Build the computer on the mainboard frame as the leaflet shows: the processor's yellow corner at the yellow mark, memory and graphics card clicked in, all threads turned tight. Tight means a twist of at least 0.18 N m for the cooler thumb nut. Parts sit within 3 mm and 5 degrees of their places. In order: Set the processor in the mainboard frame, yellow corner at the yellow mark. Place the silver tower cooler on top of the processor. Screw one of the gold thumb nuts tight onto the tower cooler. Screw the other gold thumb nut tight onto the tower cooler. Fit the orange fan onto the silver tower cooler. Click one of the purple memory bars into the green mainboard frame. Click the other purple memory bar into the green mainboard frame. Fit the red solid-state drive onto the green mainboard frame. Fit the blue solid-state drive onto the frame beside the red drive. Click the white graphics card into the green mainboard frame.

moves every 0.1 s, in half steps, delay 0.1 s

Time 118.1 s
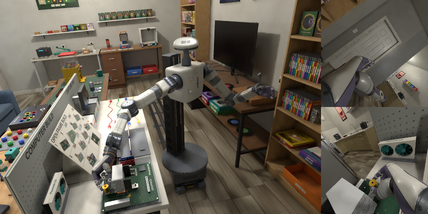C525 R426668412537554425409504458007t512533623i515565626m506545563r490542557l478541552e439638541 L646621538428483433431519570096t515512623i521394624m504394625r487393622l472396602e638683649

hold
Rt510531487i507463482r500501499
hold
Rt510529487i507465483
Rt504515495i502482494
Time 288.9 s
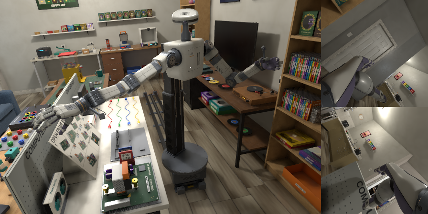C525 R381599421430563466478436427096t515488623i521602625m504606625r488607621l472604602e446594534 L646576538427483434431519570096t515512623i521394624m504394625r487393622l472396602e638638649

R501544498e502542500 L500542500e500542500
R502554500e502548500 L500552500e496548501
R500556500e502550500 L500556500e494550501
R500550500e500546500 L500550500e498548500
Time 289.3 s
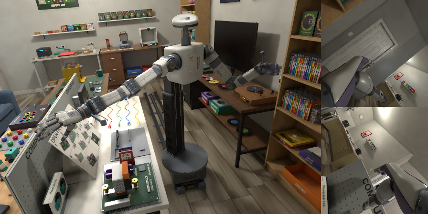C525 R381609421430563466478436427096t515488623i521602625m504606625r488607621l472604602e446605534 L646587538427483434431519570096t515512623i521394624m504394625r487393622l472396602e637650649

R500542500e500544500 L500544500e502544500
R500542500e500544500 L500542500e502544500
R500544500e502544500 L500544500e500544500
R500542500e500542500 L500542500e500542500
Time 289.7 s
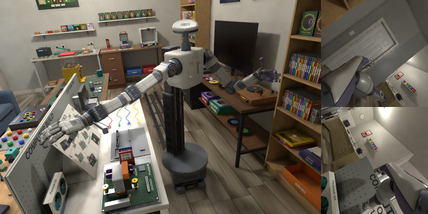C525 R381619421430563466478436427096t515488623i521602625m504606625r488607621l472604602e446614534 L646596538427483434431519570096t515512623i521394624m504394625r487393622l472396602e637659649

R500544500e500542500 L500544500e500542500
R500544500e500542500 L500542500e500544500
R500546500e500544500 L500546500e500544500
R500542500e500542500 L500542500e500542498
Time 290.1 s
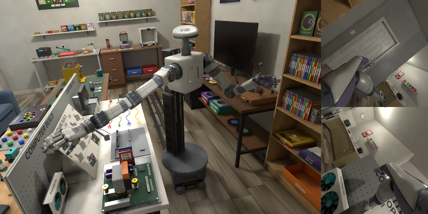C525 R381628421430563466478436427096t515488623i521602625m504606625r488607621l472604602e446622534 L646605538427483434431519570096t515512623i521394624m504394625r487393622l472396602e637667649

R500540500e500542500 L500542500e500542500
R500540500e500542500 L500540500e500542500
R500540500e500542500 L500540500e502542500
R500544500e500544500 L500544500e500544500
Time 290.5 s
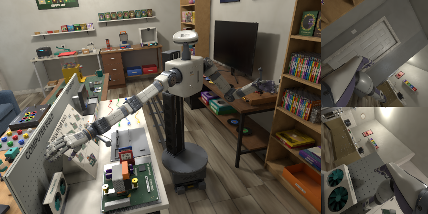C525 R381636421430563466478436427096t515488623i521602625m504606625r488607621l472604602e446631534 L646614538427483434431519570096t515512623i521394624m504394625r487393622l472396602e637676649

R500544500e500544500 L500544500e500544500
R500546500e500544500 L500544500e500544500
R500542500e500542500 L500542500e502542500
R500540500e500542500 L500542498e502542500
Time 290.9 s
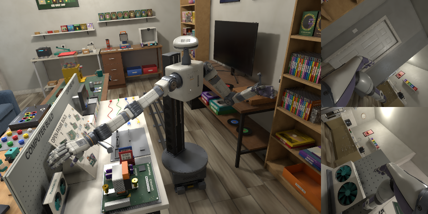C525 R381644421430563466478436427096t515488623i521602625m504606625r488607621l472604602e446638534 L646621538427483434431519570096t515512623i521394624m504394625r487393622l472396602e637683649

R500542500e500544500 L500544500e500544500
R500540500e500542500 L500540500e501542498
R500532500e500538498 L500532500e505538497
R500522500e500528498 L500520500e505528497
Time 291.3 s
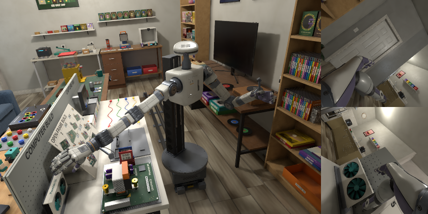C525 R381653421430563466478436427096t515488623i521602625m504606625r488607621l472604602e446647534 L646630538427483434431519570096t515512623i521394624m504394625r487393622l472396602e637691649

L500510500
hold
hold
hold
